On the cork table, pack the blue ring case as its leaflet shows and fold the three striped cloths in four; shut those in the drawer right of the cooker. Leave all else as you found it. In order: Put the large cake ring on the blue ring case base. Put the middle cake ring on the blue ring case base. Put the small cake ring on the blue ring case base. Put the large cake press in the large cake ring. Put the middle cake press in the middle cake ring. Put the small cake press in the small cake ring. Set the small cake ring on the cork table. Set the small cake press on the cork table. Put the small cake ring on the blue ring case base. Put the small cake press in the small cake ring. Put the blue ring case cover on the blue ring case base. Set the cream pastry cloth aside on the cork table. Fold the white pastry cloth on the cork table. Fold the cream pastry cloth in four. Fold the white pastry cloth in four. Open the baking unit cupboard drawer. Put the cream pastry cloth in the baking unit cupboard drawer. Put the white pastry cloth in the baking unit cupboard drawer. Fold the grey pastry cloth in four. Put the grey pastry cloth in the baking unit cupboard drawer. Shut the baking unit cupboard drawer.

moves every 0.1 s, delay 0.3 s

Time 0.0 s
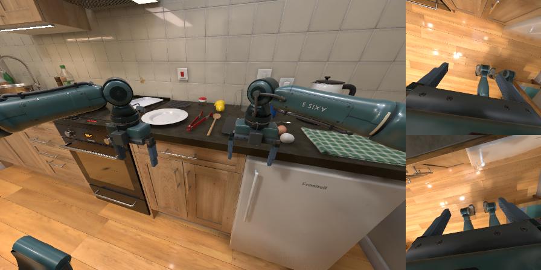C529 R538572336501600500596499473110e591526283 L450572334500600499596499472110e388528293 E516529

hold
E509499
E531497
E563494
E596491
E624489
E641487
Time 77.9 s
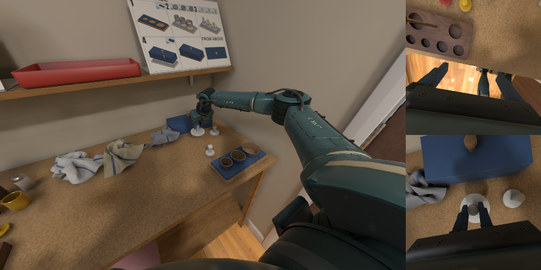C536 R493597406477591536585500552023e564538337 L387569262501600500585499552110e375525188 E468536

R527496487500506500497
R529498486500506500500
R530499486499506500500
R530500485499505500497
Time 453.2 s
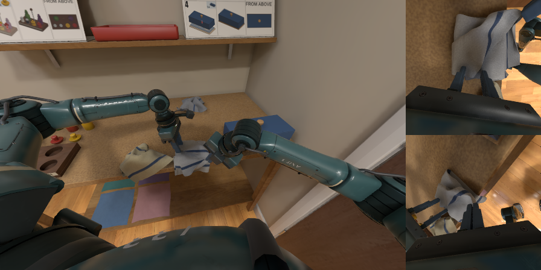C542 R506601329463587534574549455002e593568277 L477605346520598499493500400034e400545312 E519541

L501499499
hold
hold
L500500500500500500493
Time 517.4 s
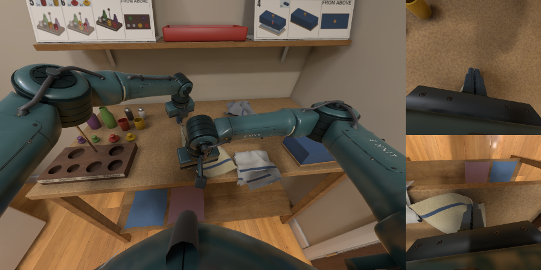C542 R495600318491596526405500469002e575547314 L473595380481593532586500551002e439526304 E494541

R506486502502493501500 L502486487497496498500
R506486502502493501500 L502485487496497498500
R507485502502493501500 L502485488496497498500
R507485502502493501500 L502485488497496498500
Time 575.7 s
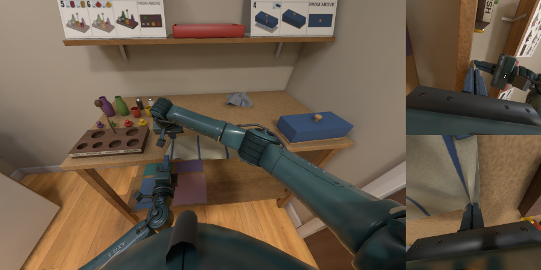C542 R466605364496591542401500490002e537564310 L467606336491500600509400501002e415612233 E494541

R504484502 L506484499498500514500
R506483502 L509484499498500517500
R508482502 L510484499498500518500
R509482502 L510483499498500518500
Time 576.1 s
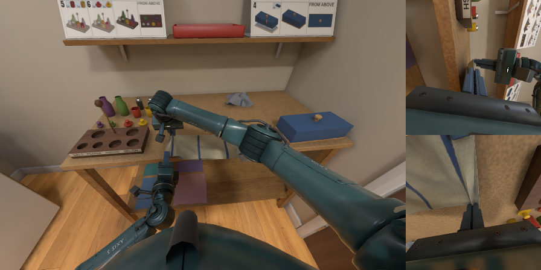C542 R467599364496591542401500490002e537561311 L469600336490500600527404503002e415612235 E494541

R509482503 L511483499497500518500e504499515
R510482503 L512484499497500518500e505499517
R512483503 L514485500498500519500e508499517
R514484503 L515486500498500519500e510499516
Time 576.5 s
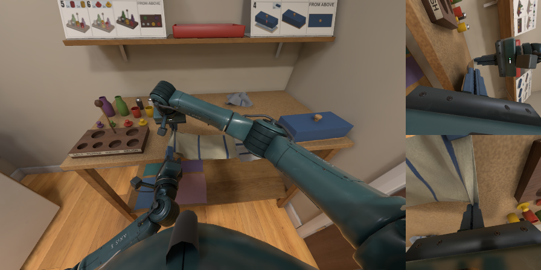C542 R470592365496591542401500490002e540558312 L473593336490500599550414505002e417612240 E494541

R515485503 L516487500497500519500e511499516
R515485503 L517488500497500519500e512499516
R516486503 L517488500497500519500e513498517
R517487503 L517489500497500519500
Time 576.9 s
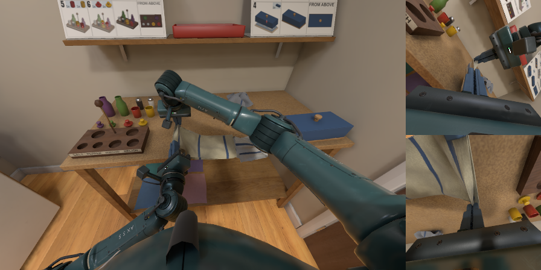C542 R476585365496591541401500490002e546556314 L479586337490500599574433507002e422611249 E494541

R518489503501500503500 L519491500497501519500
R519490504501500505500 L520492501497501519500
R520491504500500506500 L520494501497500519500
R519492503500500506500 L520495500497500519500
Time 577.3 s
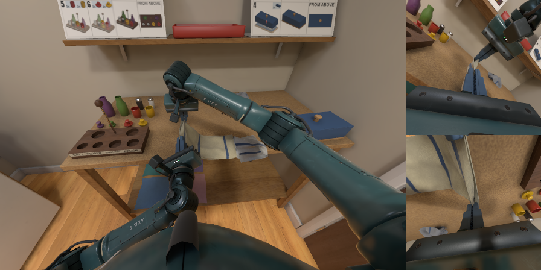C542 R482580366496591542401500490002e550554315 L485581337490500599588453509002e426611254 E494541

R518493503500501507500 L519495500497500519500e513495516
R515494503500501507500 L516497500497500518500e510494515
R511496503 L512498500498500511500
R507497502 L508499499
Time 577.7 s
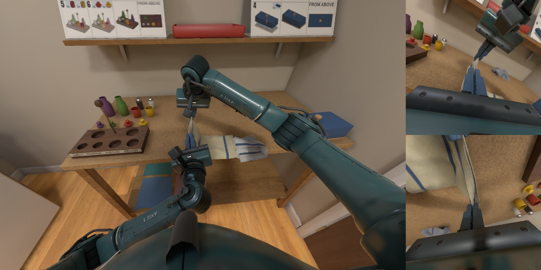C542 R490577367488590541401491490002e559556315 L493579338490500599597480510002e432610260 E494541

hold
hold
hold
hold
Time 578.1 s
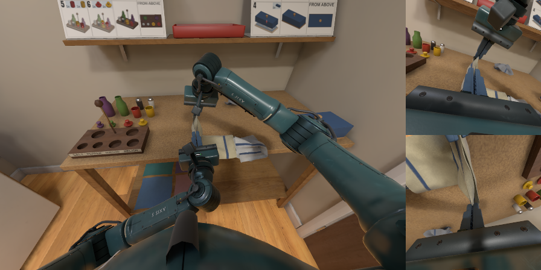C542 R494576367484590541401486491002e565557314 L497577338490500599599493510002e436608265 E494541

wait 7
R501499501501500501500 L502501499499500502500
R508499501501500503500 L508501499499500508500
R515500501500500506500 L515502499498500513500
R519501501500500507500 L519503500497500516500
R520501501500500507500 L520503501497501517500
R520501500500500508500 L519504501497501518500
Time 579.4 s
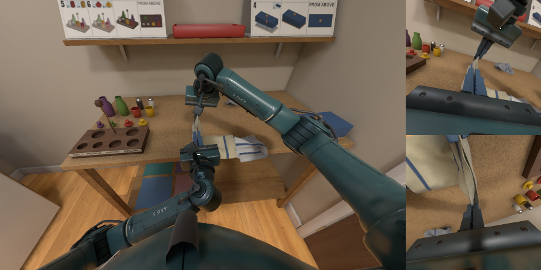C542 R497576367481589541402484491002e570559313 L499578338490499599599500510002e439607266 E494541

R520502500500500508500 L519504501498500518500e512493511
R519504501499499508500 L519506501498500517500e512493510
R518506501499500507500 L517507501497500517500e512494508
R518508501500500507500 L517508501497500517500
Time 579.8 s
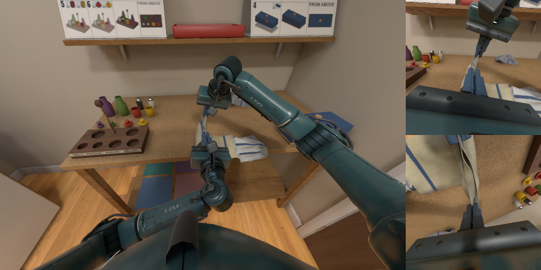C542 R505577367472587540404473491002e580563309 L507579339490500600596525509002e444605270 E494541

R517508501500500508500 L517508501498500517500
R517509501499500508500 L516509501498500517500
R516509501499500508500 L515510500497500517500
R516510501500500508500 L514510500497500517500
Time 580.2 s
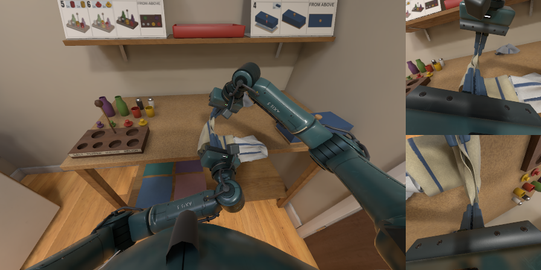C542 R513580367462584539408463491002e589568304 L515582340490500600587549509002e449603273 E494541

R515511501500500508500 L514511501498500516500
R514512501499500508500 L513512501498500515500
R513513501499500508500 L512512500498500515500
R512513501499500508500 L511513500498500516500e507496505
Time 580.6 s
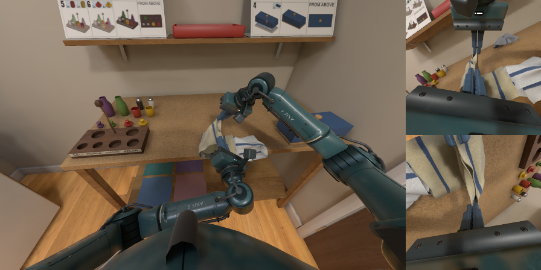C542 R519583368454580538412453491002e594571299 L520586340490500599574567507002e453601274 E494541

R512512501500500507500 L510513500498500516500e507495505
R510512501500500507500 L509513500497500515500
R509512500499500506500 L507513500497500514500
R508512501499500506500 L506513500498500514500
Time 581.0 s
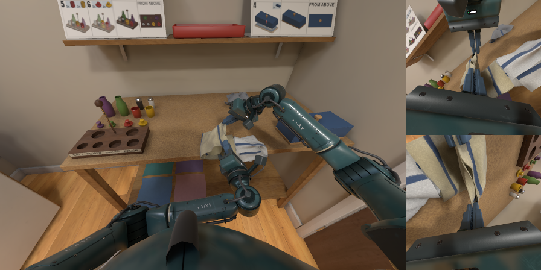C542 R525589368444574537418443492002e600575293 L525591340490499599557582506002e457600275 E494541

R507511501500500506500 L505512500498500514500
R506510501500500507500 L505511499498500514500
R505508501500500506500 L504510499498500512500
R504506501 L503508500499500508500
